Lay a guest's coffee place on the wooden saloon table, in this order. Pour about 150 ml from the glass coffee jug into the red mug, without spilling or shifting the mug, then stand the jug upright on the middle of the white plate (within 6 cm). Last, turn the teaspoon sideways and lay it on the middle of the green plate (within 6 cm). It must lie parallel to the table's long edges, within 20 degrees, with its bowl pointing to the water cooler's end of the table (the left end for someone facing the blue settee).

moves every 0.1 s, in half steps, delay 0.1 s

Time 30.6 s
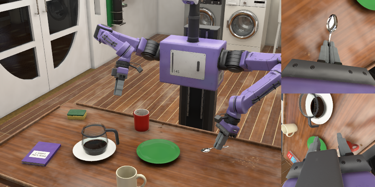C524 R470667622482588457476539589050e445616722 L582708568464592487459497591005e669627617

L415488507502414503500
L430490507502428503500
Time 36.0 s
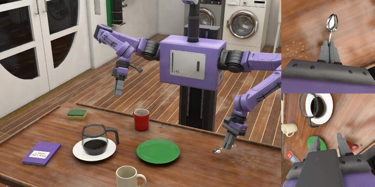C524 R470667622482588457476539589050e445616722 L595711572470594484448498585006e677629623

L481494501500484500500
L461490500501470502500
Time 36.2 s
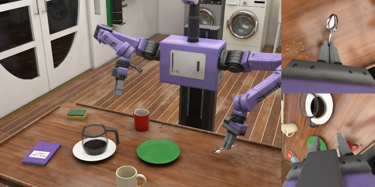C524 R471667622482588457476539589050e445616722 L594711571470594483446498584006e676628623

L442486500501454502500
L422482502502438503500
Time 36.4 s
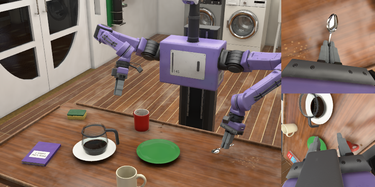C524 R471667622482588457476539589050e445616722 L591710571472594480438498578006e673626621

L406482503502426503500
L397482505502418503500
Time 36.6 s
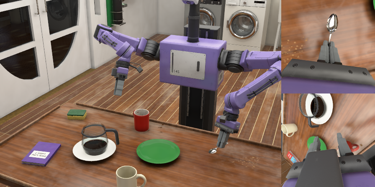C524 R471667622482588457476539589050e445616722 L586709571475594477428497569006e670624619

L392484505502414503500
L391486506502414506500
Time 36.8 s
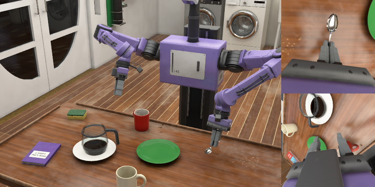C524 R470667622482588457476539589050e445616722 L576707572481594472412497547006e657617612

L389490507502412506500
L390492509500412507500
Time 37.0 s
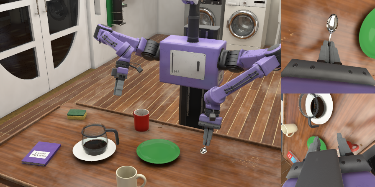C524 R470667622482588457476539589050e445616722 L568706572487594469404495526006e647615608

L390492509499412506500
L392494508499412506500
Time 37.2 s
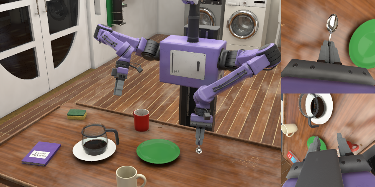C524 R470667622482588457476539589050e445616722 L562706572492594467401494508006e641614607

L392496508499412506500
L393500510498414504500
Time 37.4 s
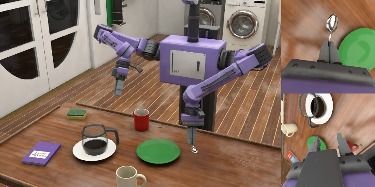C524 R470667622482588457476539589050e445616722 L554705573499594465401493485006e630614605

L391502511498414504500
L392506512498414504500
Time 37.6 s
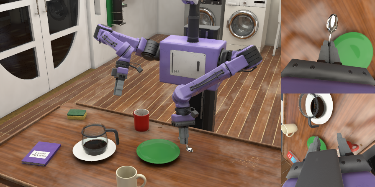C524 R470667622482588457476539589050e445616722 L543705573508594466410492458006e613616604

L392510512496414505500
L395520513496418505500
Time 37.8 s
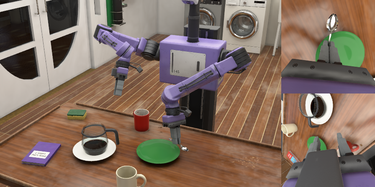C524 R470667622482588457476539589050e445616722 L535706574514594468422491438006e602619606

L398528513495424503500
L409538511497436502500
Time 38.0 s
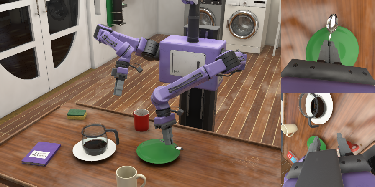C524 R470667622482588457476539589050e445616722 L527708575520593471437490423006e591624609

L423544511497450502500
L445546508497468502500
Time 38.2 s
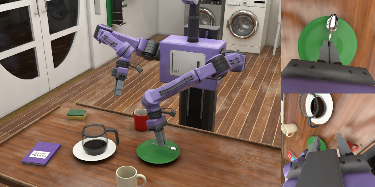C524 R470667622482588457476539589050e445616722 L520711576525593474450489414006e582630613

L466542504498482501500
L483530500
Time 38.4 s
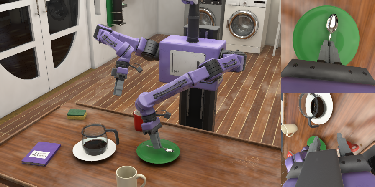C524 R470667622482588457476539589050e445616722 L517714577526593475455488412006e580633614

L493520497
hold
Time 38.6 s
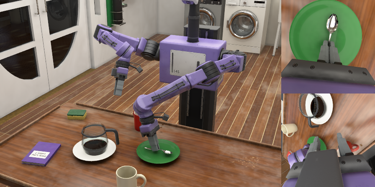C524 R470667622482588457476539589050e445616722 L516717577526593475457488411006e576637616

hold
hold
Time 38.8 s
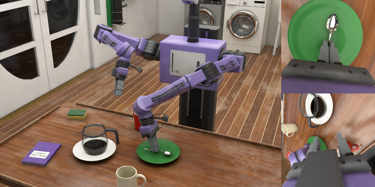C524 R470667622482588457476539589050e445616722 L516717576526593475457488411006e576638616

hold
L500500500500500500513
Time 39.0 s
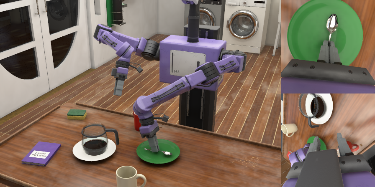C524 R470667622482588457476539589050e445616722 L516717576526593475457488411006e576638616

hold
hold
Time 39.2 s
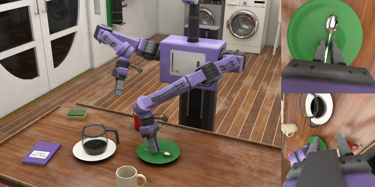C524 R470667622482588457476539589050e445616722 L516717576526593475457488411019e576638616

hold
hold
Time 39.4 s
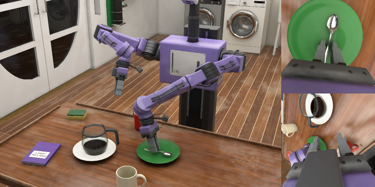C524 R470667622482588457476539589050e445616722 L516717576526593475457488411019e576638616

L501496502
L501488502
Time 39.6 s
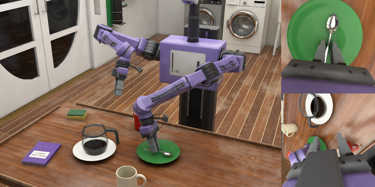C524 R470667622482588457476539589050e445616722 L516717576526593475457488411019e576638616

L503472501
L507454500
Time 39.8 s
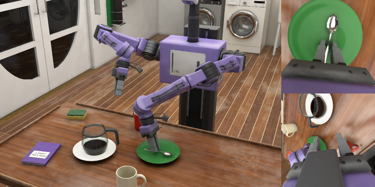C524 R470667622482588457476539589050e445616722 L516716577526593475457488411019e577637616

L517432503499500503500
L531414506501500504540
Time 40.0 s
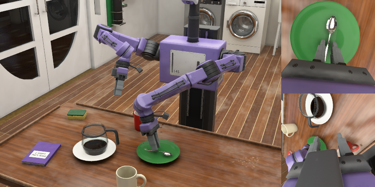C524 R470667622482588457476539589050e445616722 L517712577526593475457488411019e578634615

L547402509500502507540
L566398511500504510540e595396472
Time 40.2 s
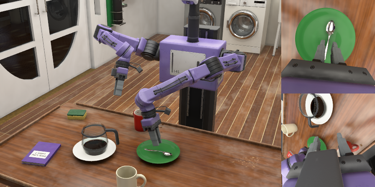C524 R470667622482588457476539589050e445616722 L520704577524594475457487411051e583627613

L583402516498504511500e617396474
L596408520497504514500
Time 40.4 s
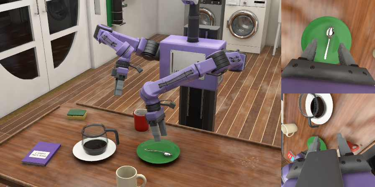C524 R470668622482588457476539589050e445616722 L525697578521594474456485411060e591619611

L605418523498504516500
L609426523498504516500
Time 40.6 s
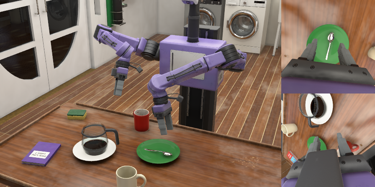C524 R470667622482588457476539589050e445616722 L531692579518595473456483412060e596615610

L604438522498504516500
L593450519499504513500
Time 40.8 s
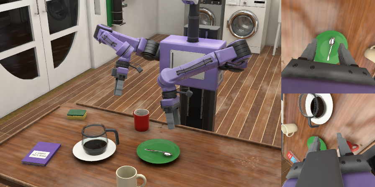C524 R470667622482588457476539589050e445616722 L541685581512595472456480413060e613607608

L572464517500504510500
L551476511
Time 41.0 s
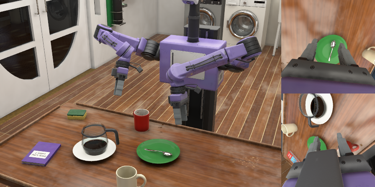C524 R471667622482588457476539589050e445616722 L547681582509595471455478413060e622605609

L532486508
L517494503501500502500
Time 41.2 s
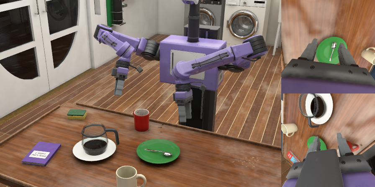C524 R470667622482588457476539589050e445616722 L551680583507595471455477414060e626605609

hold
hold
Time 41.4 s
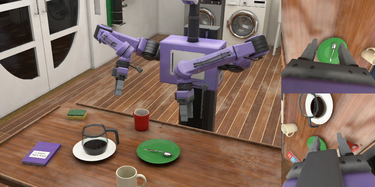C524 R470667622482588457476539589050e445616722 L551680583507596471455477414060e627605609

hold
hold
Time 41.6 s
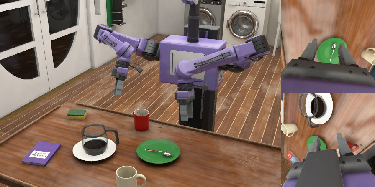C524 R470667622482588457476539589050e445616722 L551680583507596472455477414060e628605609

hold
hold
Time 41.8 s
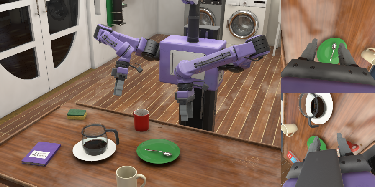C524 R470667622482588457476539589050e445616722 L551680583507596472455478413060e628605609

hold
hold
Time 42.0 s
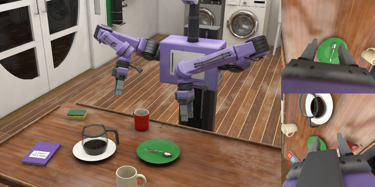C524 R470667622482588457476539589050e445616722 L551680583507596472455478413060e628605609

hold
hold
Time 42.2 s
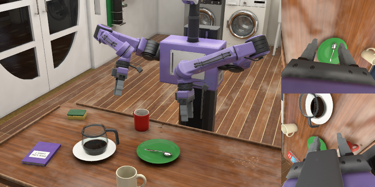C524 R470667622482588457476539589050e445616722 L551680583507596472455478413060e628605609

hold
hold
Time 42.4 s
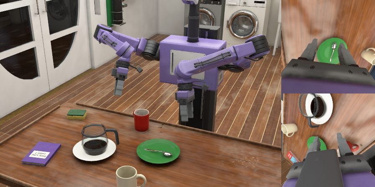C524 R470667622482588457476539589050e445616722 L551680583507596472455478413060e628605609

hold
hold
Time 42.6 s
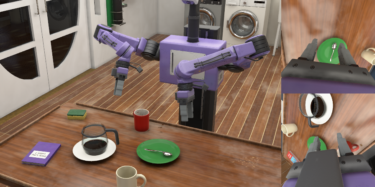C524 R470667622482588457476539589050e445616722 L551680583507596472455478413060e628605609

hold
hold
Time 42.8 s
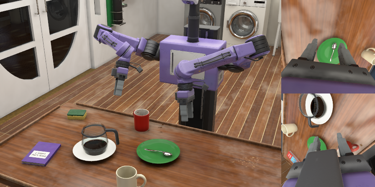C524 R470667622482588457476539589050e445616722 L551680583507596472455478413060e628605609

done
